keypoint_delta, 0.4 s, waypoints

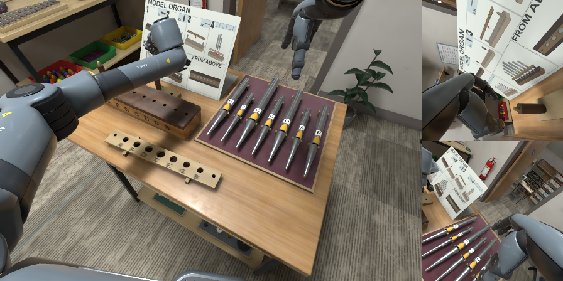R 177 236 414, 0 100 0, 14 0 99, 96, tips 17 -13 122, 29 106 124, 6 107 125, -18 107 121. L -215 404 693, -62 77 15, -9 12 -99, 24, tips 17 -18 124, 26 -73 124, 6 -43 75, -13 -40 66. Base. Head 8 52. Camera 559, 0 79 62, 100 0 0

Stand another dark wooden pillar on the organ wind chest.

R500500500 L500567500500501495501500504t501500500i500500500m500500500r500500500 B500500500
